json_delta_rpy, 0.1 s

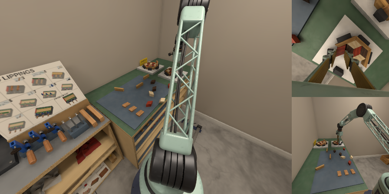R 433 -881 79, 6 -10 -99, 49 -86 12, 35. Base. Head -52 41. Camera 32 144 601, 47 -59 -66, -79 -62 0

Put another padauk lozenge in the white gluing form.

{"arm": {"grip": 0.17}}
